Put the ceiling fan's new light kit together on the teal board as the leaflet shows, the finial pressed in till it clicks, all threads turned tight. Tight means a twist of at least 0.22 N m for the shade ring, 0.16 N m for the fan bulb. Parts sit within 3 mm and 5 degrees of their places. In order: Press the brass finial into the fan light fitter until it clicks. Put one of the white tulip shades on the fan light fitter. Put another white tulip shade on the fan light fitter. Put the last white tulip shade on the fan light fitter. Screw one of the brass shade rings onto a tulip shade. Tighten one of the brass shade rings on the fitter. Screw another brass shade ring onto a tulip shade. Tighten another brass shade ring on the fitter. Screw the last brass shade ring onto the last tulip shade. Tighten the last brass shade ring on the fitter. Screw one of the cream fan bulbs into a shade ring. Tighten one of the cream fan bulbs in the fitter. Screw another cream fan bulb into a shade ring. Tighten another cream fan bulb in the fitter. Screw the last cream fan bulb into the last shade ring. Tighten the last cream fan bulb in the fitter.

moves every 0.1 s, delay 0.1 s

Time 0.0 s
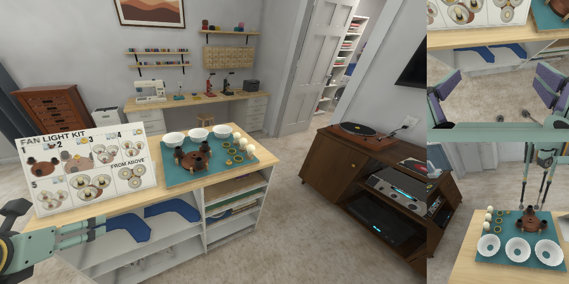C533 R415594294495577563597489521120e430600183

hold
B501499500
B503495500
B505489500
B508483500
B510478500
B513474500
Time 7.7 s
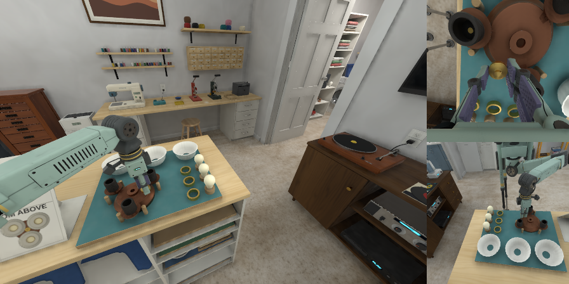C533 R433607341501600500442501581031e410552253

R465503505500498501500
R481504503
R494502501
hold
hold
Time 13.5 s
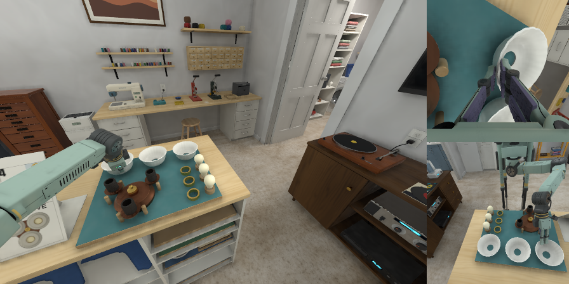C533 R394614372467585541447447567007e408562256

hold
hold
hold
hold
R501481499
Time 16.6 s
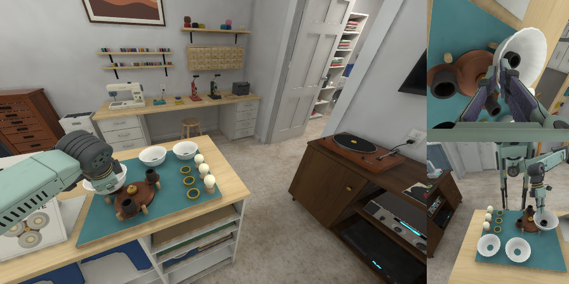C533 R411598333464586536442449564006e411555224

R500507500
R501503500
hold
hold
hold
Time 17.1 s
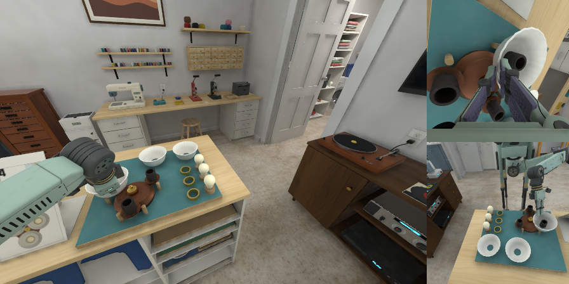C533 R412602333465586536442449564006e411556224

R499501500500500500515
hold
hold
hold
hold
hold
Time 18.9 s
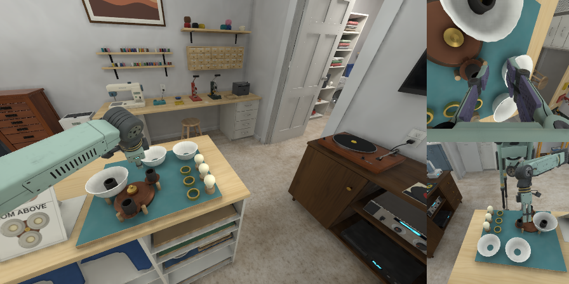C533 R427592362472586543454449573031e411550252

R508527540502508500500
R503530527502506501500
R500520514502504500500
R500507504501502500500
hold
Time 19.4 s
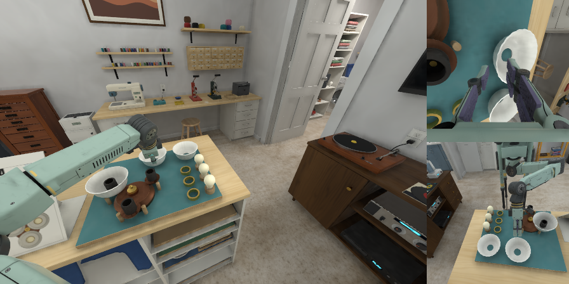C533 R431604380477585548463447577031e411557267

hold
R499501500
hold
hold
R499500500
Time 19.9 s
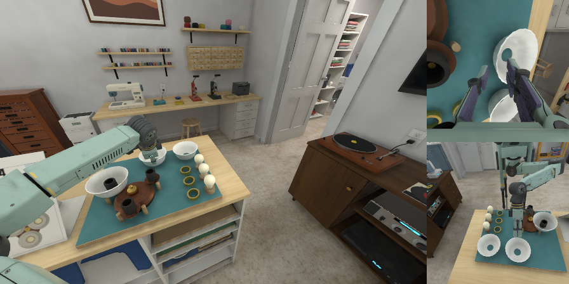C533 R430604380478585548464447577031e411558267

hold
R499500500
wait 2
R498509505
R497518509
R496522512
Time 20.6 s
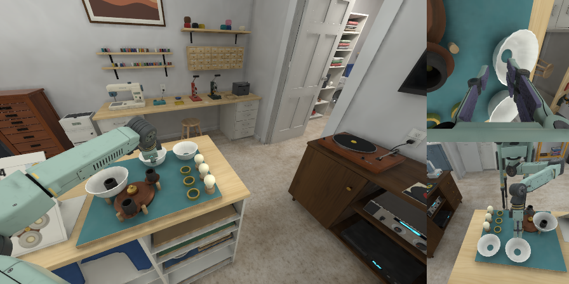C533 R429607381477585548464447577031e411559267

R496518511
R497511506
hold
hold
R500500500500500500468
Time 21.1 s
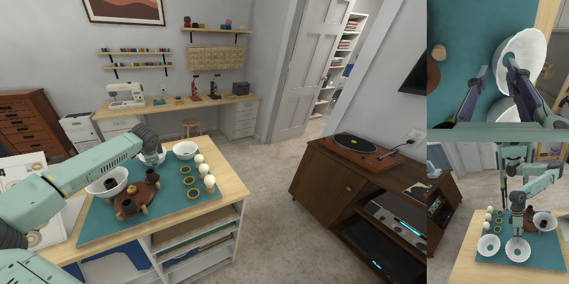C533 R428613385478585548464447577031e411563271

R500500500
hold
hold
hold
hold
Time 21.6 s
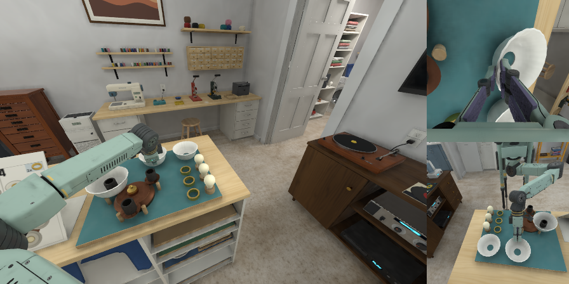C533 R428613385478585548464447577007e411563270

hold
hold
hold
hold
hold
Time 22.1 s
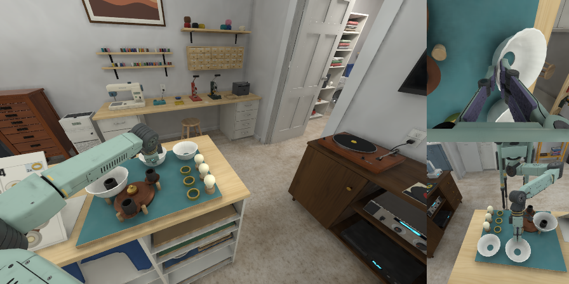C533 R428613385478585548464447577006e411563271

hold
hold
hold
R501499500
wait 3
R501481498
R502462494
R506451483500499501500
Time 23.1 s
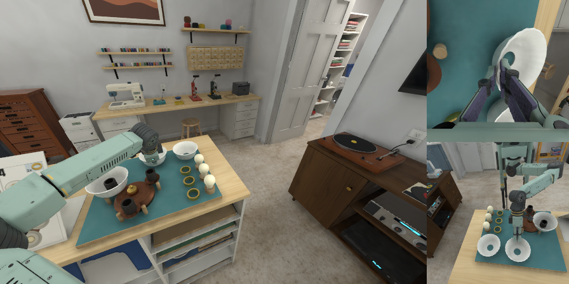C533 R428611384478585547463448577006e411561270

R510455470500498500500
R514465458
R517477450500499500500e493500466
R519485445500498500500e492508465
R518491445
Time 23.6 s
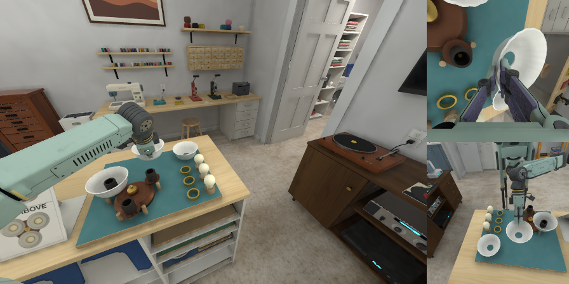C533 R435590367476585548462447576006e411553257

R516499452499499500500
R513505461
R508505479
hold
R500501499
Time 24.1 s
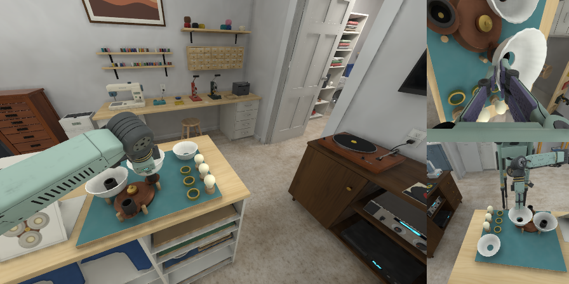C533 R442589345475585547461447575006e409554241

hold
hold
R499503500
R498508500
R498511500
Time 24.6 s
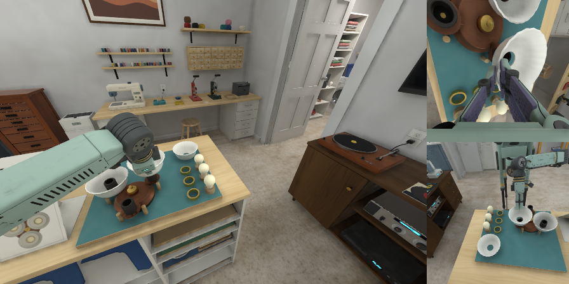C533 R442589345476585546461448576006e409554241

R500511499
R501506499
hold
hold
R500507501
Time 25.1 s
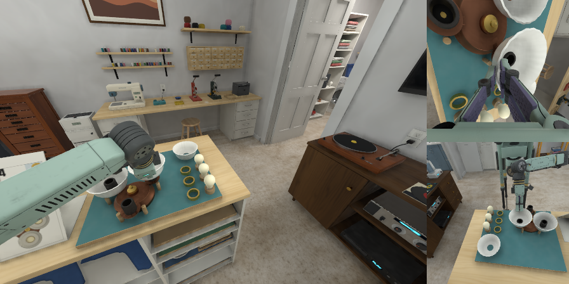C533 R442594344476585546460448576006e409556241

R500515501
R500518500
R500515500
R500511500
R500507500
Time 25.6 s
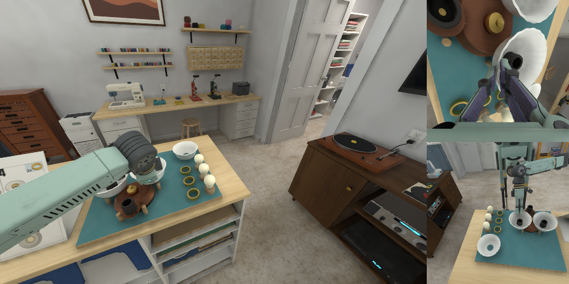C533 R442601345476585546461448576006e408559241

hold
hold
hold
R500501500499500500515
hold
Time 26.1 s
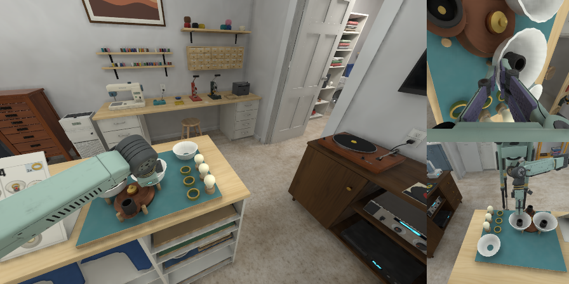C533 R442603345476585547461447575006e407560241

hold
hold
hold
hold
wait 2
R504486494
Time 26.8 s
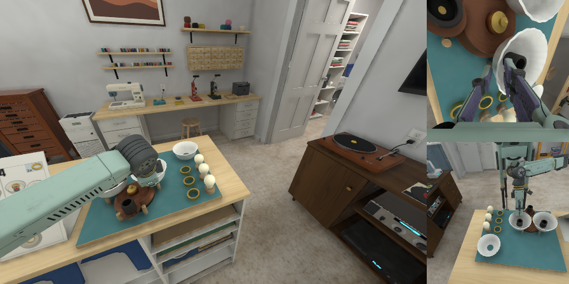C533 R442603345476585546461448576021e407560241

R510474492500501500511
R518474510500504500500
R524481534500506500500
R526491549500507500500
R526496553500508500500
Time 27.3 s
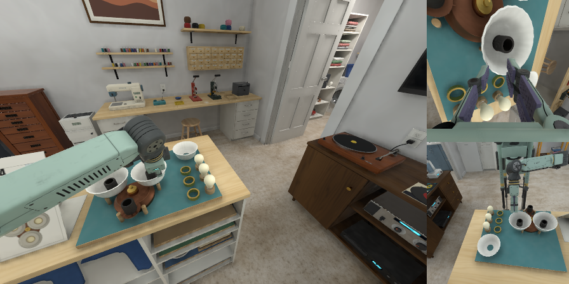C533 R450592352479585547465448578032e409554248

R524499553500508500500
R524503554501508500500
R522510553502508500500
R520517551502508500500
R513526541502507500500
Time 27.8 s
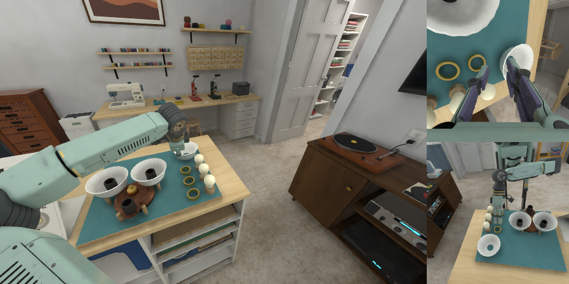C533 R463595381486586550477448582032e416553276

R507531530502506500500
R502522516501504500500
R501509505
hold
hold
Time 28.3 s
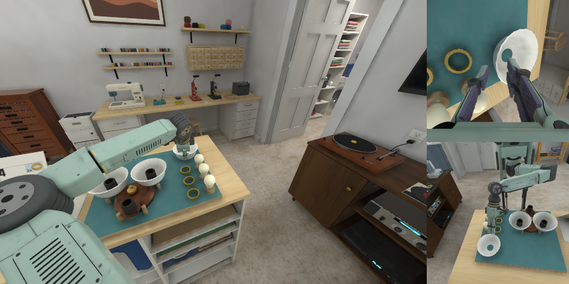C533 R466604391489585551483447583032e419559287

R498509505501501500500
R497517510
R497521512
R498519511
R499511507
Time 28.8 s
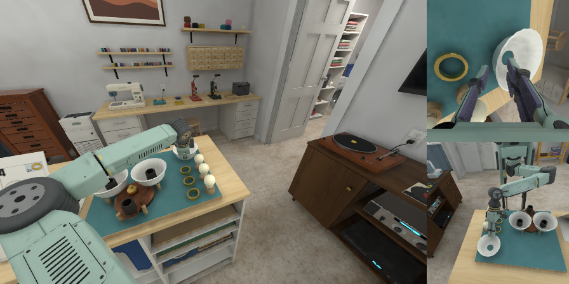C533 R465611395490585552484447583032e419562289

hold
R500500500
R500500499500500500467
hold
R500500500
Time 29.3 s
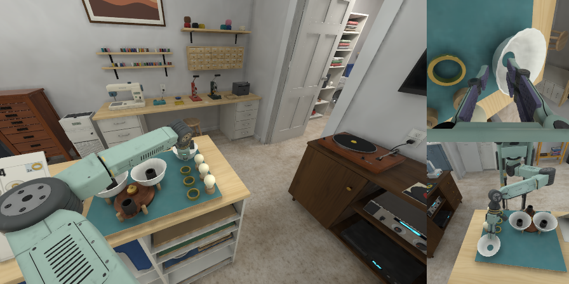C533 R464613396490585552484447583029e419564290

hold
hold
hold
hold
hold
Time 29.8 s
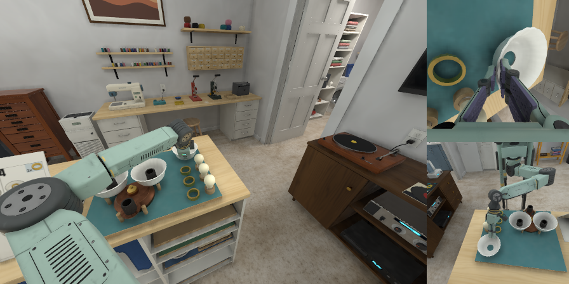C533 R464613396490585552484447583007e419564290

hold
hold
hold
hold
R499479499500495499500
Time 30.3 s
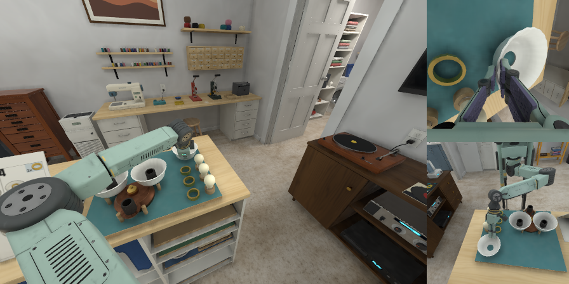C533 R464613396490585552484447583006e419564290

R498458495498490498500
R497446486497485498500
R495446476497482498500e506477496
R490453463497481499500e499485489
R486464452497480499500e495484479
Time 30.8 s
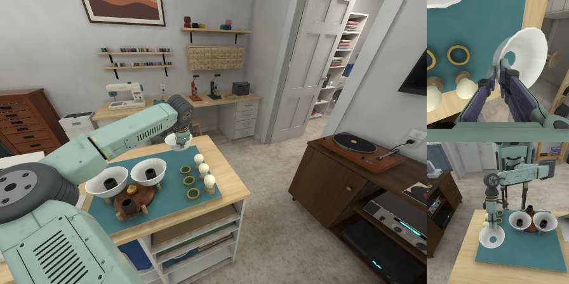C533 R462590389481588545462452579006e422554289

R484476444498479500500
R485485443498481501500e495471460
R488493457498486501500e510446452
R493498478498493500500e518448463
R497500493e512473483
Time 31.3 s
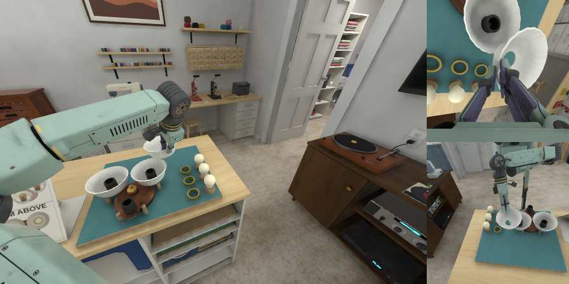C533 R455580363469589534440454565006e421538271

R499501499
hold
hold
hold
hold
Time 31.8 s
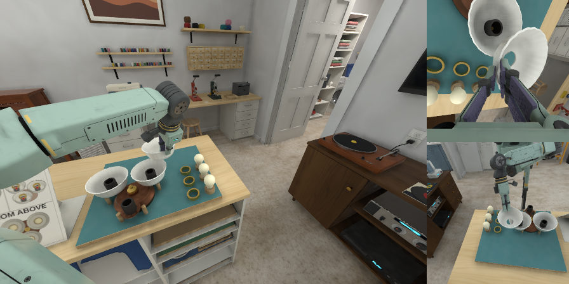C533 R455581363469589533439455565006e424531267

R493500485501505500500e484517486
R487501468501510500500e469538473
R480501457501513500500e466546460
R478502452501515500500e473542448
R478503450501516500500
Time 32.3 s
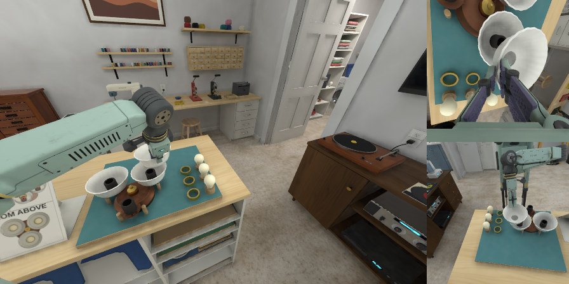C533 R449581348475589539450454573006e414544256

R478503450501516501500e491531434
R477503450501516501500e497533432
R478503450502516501500
R478505450503516502500
R479507452503516502500
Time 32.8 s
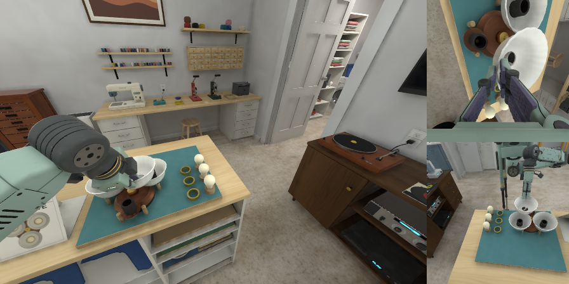C533 R437583322487587548474450583006e409565221

R483513459502514502500
R488517471502510502500
R493513485501506501500
hold
hold
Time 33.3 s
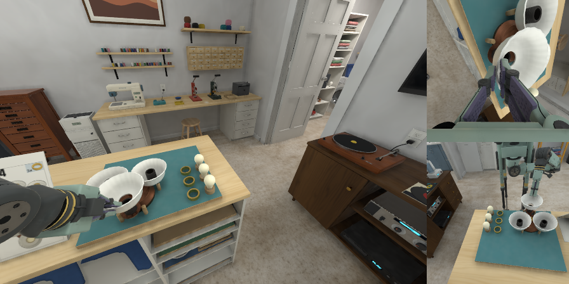C533 R431590306495585553491447584006e416588201

R500499500
R500500499
R500502499499500501500
R500506500498500501500
R501509500498500501500
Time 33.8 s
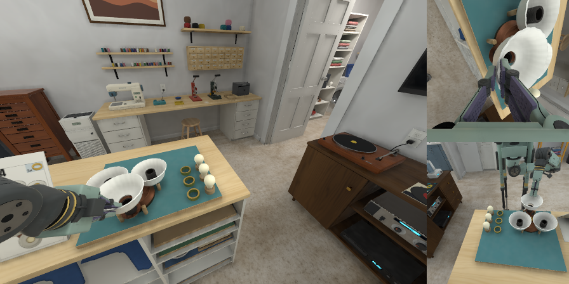C533 R430590306494586551492448585006e415587201

R501510500
R500506500
hold
hold
R500507500
